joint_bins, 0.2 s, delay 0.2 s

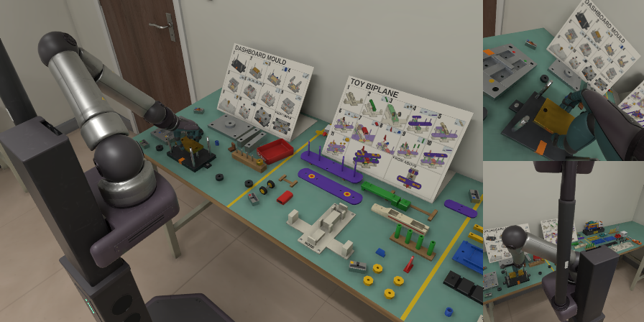R joints -79 58 -42 116 -13 -7 73, 443 263 67, 2 -1 -100, 100 0 2, 50, tips 16 15 124, 24 81 126, 6 81 125, -10 43 56, -22 42 51. Torso joints 750. Base. Camera -243 -769 941, 53 57 -63, 69 -72 -8

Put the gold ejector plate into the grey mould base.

127 133 127 127 131 126 129 93 128 128 128 128 128 128 128 128 128 128 128 128 128 128 128 128 128 128 128
